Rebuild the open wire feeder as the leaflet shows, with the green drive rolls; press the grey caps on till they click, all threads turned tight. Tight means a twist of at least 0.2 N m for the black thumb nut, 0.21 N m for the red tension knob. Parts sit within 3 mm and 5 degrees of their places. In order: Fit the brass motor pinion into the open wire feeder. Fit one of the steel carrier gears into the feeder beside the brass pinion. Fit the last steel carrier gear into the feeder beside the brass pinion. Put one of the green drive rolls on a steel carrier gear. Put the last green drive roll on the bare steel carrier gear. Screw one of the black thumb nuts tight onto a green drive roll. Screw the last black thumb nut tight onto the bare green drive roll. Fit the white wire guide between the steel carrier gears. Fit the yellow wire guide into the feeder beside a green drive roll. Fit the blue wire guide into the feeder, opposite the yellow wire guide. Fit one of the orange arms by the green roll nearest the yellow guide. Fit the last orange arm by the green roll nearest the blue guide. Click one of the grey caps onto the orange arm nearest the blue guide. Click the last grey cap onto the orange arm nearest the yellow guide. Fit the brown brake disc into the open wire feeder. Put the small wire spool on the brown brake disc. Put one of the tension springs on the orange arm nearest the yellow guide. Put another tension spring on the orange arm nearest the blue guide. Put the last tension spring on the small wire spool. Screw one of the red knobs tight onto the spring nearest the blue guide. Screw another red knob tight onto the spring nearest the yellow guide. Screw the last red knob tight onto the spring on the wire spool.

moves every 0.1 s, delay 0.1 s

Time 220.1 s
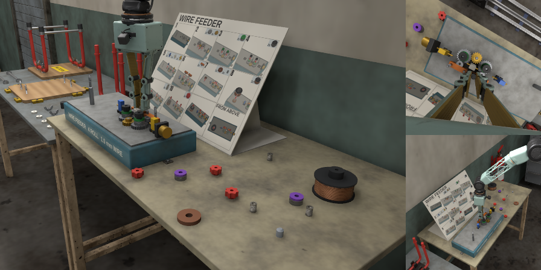C523 R452593535500600500415500552014e408438451

R500498500
R500497500
hold
hold
R500497500500500500510
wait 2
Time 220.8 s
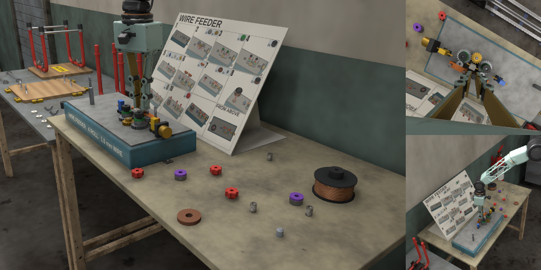C523 R452593535500600500415500552015e408438451

hold
hold
R500500500
R500495500
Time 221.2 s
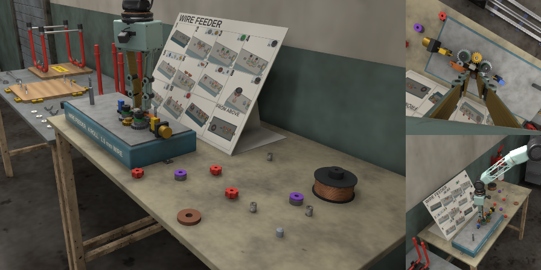C523 R452592535500600500415500552024e408438450

R501489499
R503479495
R507468490500501500500
R514465480500502500500
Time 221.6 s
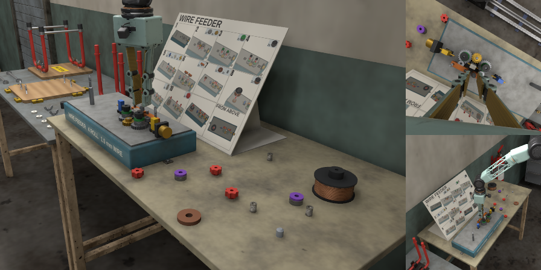C523 R453586534500600500415500552024e407433447

R522470468500504501500
R528483459499504501500
R532495454499505501500
R533503453499505500509
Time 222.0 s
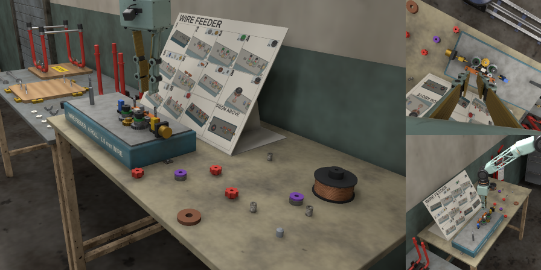C523 R463575520500600501418499557024e412424435

R533509453499505500500
R532512454498504500500
R532513455498504500500
R532513454499505500500
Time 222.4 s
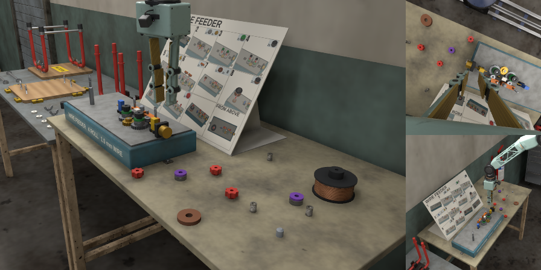C523 R477579501499600501422499562033e421422426

R532512453499505499500
R532512453499505499500
R531512455499504499500
R531513454499504499500
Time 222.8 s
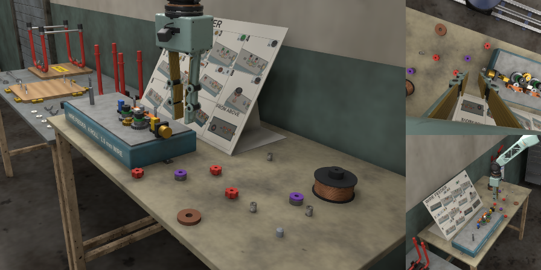C523 R491584482499600501426499568033e431421417

R532513455499505499500
R531513454498505500500
R532513454498505499500
R532512454499504499500
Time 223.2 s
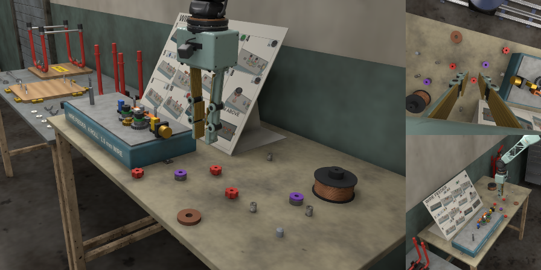C523 R504590462499600501431499572033e441423408

R532512454499504499500
R532513454499505499500
R531513455499505499500
R531513454499505499500
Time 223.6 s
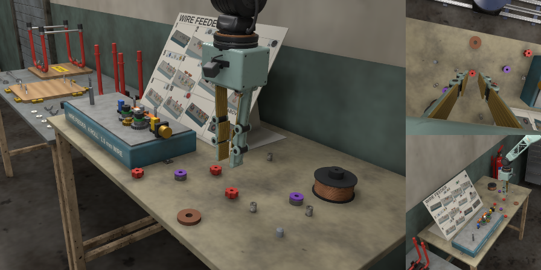C523 R518595443499600501436498577033e451426398

R532513454499505499500
R531513456499505499500
R530514458499504499500
R525515464499503498500
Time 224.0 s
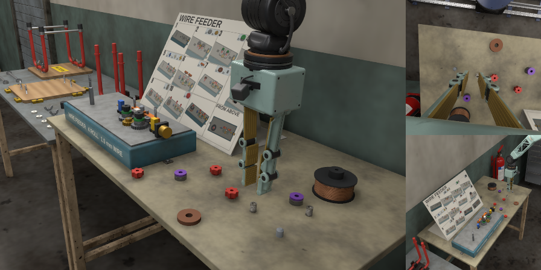C523 R532601425498600501442498581033e462431387

R520516472499503498500
R513515482
R507513490
R502508496
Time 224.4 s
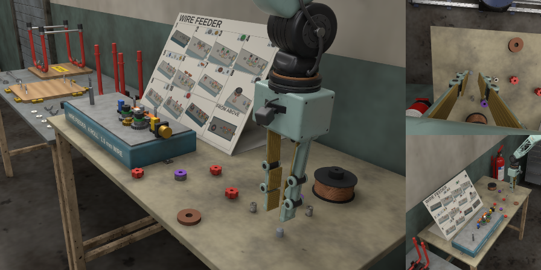C523 R540607414499600501444498583033e467435383

hold
hold
hold
hold
